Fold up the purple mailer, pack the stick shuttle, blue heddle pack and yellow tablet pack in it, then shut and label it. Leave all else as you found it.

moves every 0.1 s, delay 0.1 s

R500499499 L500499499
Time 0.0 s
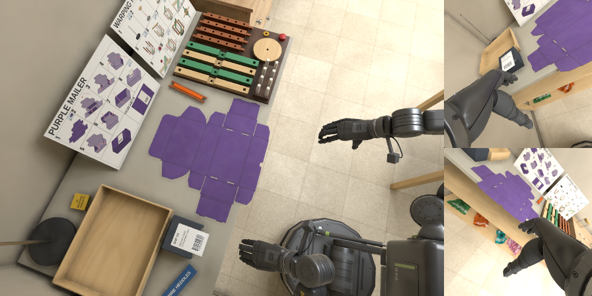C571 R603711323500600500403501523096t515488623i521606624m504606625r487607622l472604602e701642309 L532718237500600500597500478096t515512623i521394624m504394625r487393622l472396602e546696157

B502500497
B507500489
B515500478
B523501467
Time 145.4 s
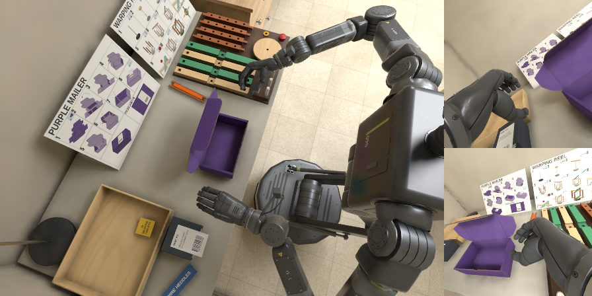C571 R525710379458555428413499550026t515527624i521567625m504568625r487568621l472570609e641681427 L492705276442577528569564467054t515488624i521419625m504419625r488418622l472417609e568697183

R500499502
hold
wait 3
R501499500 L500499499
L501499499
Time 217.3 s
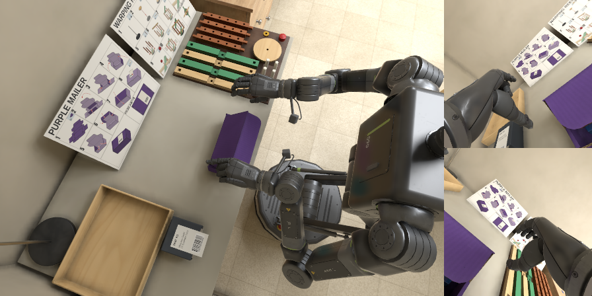C571 R520701364448583520416446508067t515506624i521588626m504588625r488589622l473591609e615720392 L501701296444582510575555465072t515512623i515395624m506456574r490460569l479461561e564723222

R503489480487499492500i500496500m500495500r500495500l500496500 L490499498505504502500t500489501i500512501
R503488478485499490500t500503500i500496500m500495500r500495500l500497500 L489499497506504502500t500487500i500513500
R503489479485498490500t500501500i500499500m500499500l500496500 L488501495507504503500t500488500i500513500
R503490480485498490500t501513498i500492499m500497499 L489502494507504503500t500488500i500513500
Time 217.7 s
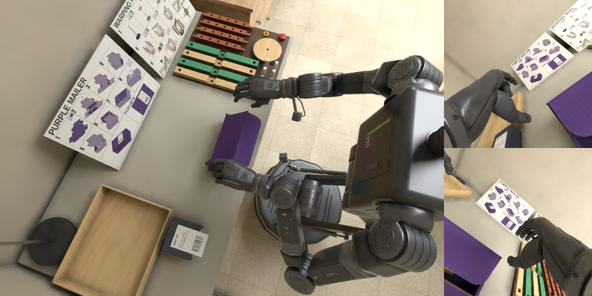C571 R522697355458591502410458516053t515513625i521582626m504581625r488582622l473584609e604720385 L497701296442580519572560465049t515497624i515411625m506456574r490460567l478461560e566722216

R503490480485499490500t500501500i500498500m500498500 L490503492506504503500t500487500i500513500
R502492480485498490500t500510499i500494500m500495500e475494486 L490504490506504503500t500489500i500512500
R500494480486498490500t499495500i500502500m500499500e479491494 L491506488506505503500t500490500i500511500
R498496481486498490500m500501500e483490498 L492507487506505502500t500491500i500504500
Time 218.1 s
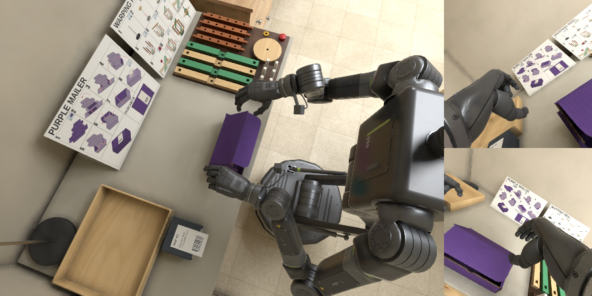C571 R523694345472594480405476521041t515520624i521576625m504578625r488580622l473582610e594717380 L492702292441575530567566467026t515483624i515427625m506456574r490460567l478461560e570719207

R497498482485498490500e486491500 L492508485506504503500t499500500
R496501484485499490500e490494501 L492509483506504503500t500493498i501510498m500500499r500500498l501499499
R496503484488499493500e494495503 L494510481506504503500t500499500i500501500m501500500r500500499l501500500
R496506483e497497502 L495510479506504503500t500494499i500504499m500500499
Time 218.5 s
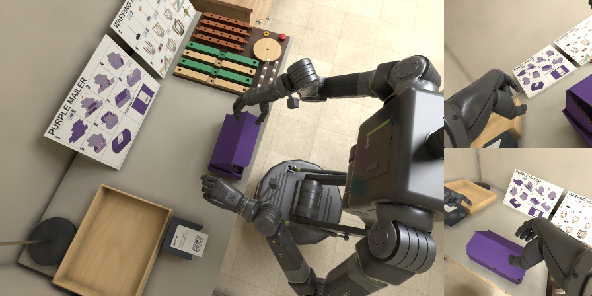C571 R522694336486591460403495522049t514515624i521579625m504579625r488580622l473582610e589714380 L489706286440569540562572469015t515476624i516434624m506456574r490460566l479461559e577716197

R497512486t501501500r500498500l500498500e504503499 L496512477506504502500t501484496i501513496m500500498r500499498l500500498
R498520493501500503500t501507500i500497500m500499500e516510499 L497512475506504502500t500499500i500499500m499500500r500500501l500499500
R499527499501500505500t500501500i500499500m500500501e527515502 L499512474506504503500t501494499i501506499m500500499r500500499l500500499
R499530502501500506500t500507500i500496500m500498500 L500513473506504503500t500509503i499491503m500500502r500500501l500500501
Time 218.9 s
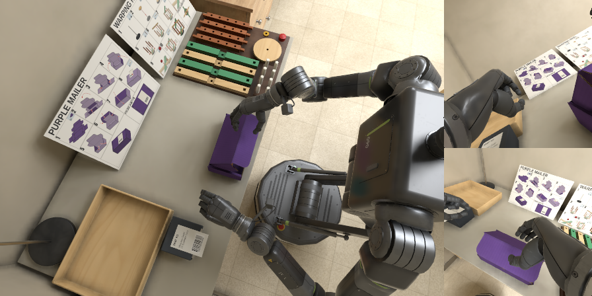C571 R521701331486590459402494521045t515518624i521578625m504579625r488579622l473580610e595718380 L487711275441563550558577472006t515468623i516439623m506456573r490460565l479461559e585711189

R500524502501500508500t500499500i500499500r500498500 L501513471506504503500
R503516501502500511500t500502500i500499500l500499500 L502513470506504503500
R505509499503500514500t500497500m500498500 L504514468506504503500
R506507499503501515500 L505514467506504502500
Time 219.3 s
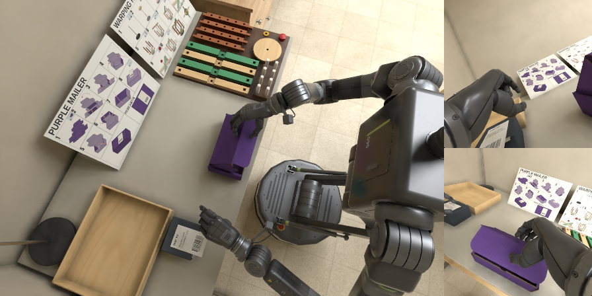C571 R521710332474588461404481521042t515520624i521576625m504577625r488577622l473579610e608723382 L488717262441555559553582476015t515474625i515433626m506456574r490460566l478461559e592707183

R506507499503501515500t500499500m500501500r500498500l500498500 L506515467506504502500
R505507500503500514500t500505500i500497500m500499500 L506515467506504503500
R503507500503500513500t500508500i500496500 L507515466506504503500
R503507501503500513500 L509515464506504502500
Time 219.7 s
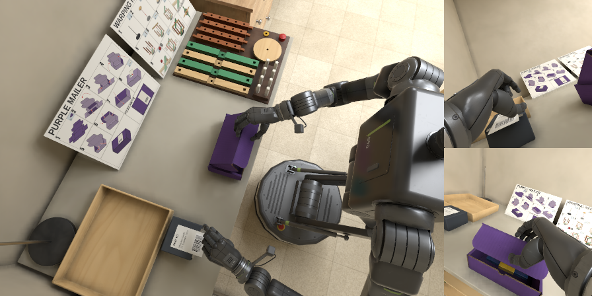C571 R522712331455582465411460520041t516520624i521575625m504577625r488576622l473577610e621727381 L491723247443547567548586481016t515475625i515432626m506456575r490460566l478461559e596703179

R503507501503500514500t500506499i500496500m500498500l499494500 L510515464506504502500
R503508500503500515500t499507498i500495499m500497499r500499500 L510516464506505503500
R503509500503500515500t500508498i500494499m500496499r500498500l500495500 L508513471505504502500
R502509500503500515500t500507499i500494499l500497500 L503506486
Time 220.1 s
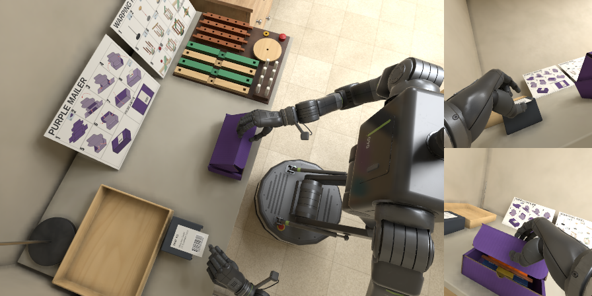C571 R523715330439573469421441517032t516527623i521573625m504574625r488575622l472572610e634729379 L496730232446539574543589485016t515475625i515432626m506456575r490460566l478461559e597701178

R502509501503500515500t500507499i500494499m500497500r500498500 L500501498
R503510501503501513500t500507499i500493499m500497500r500498499l500498500
R503510500502501512500t499508498i500492499m500497500
R502510500502500512500t499504499i500494499l500498500
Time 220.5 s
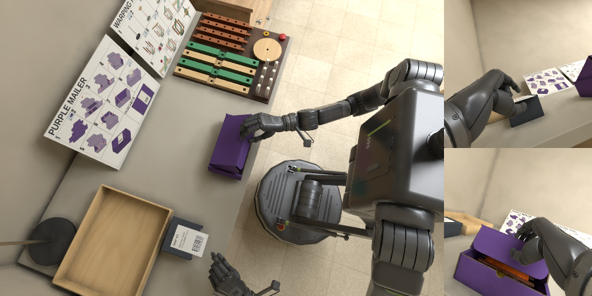C571 R524718330425560472435425514024t517531623i521570625m504571625r488572621l472570610e646730369 L496730230446538575543589486016t515475625i515432626m506456575r490460566l478461559e597701178

R503511500502500511500t499502500
R504513500502500511500t499497501i500498500r500499501l500501500
R504514500502500509500t498494501i500499500r500498501l500503500
R503513500501501506500t498492501i500500501m500500501
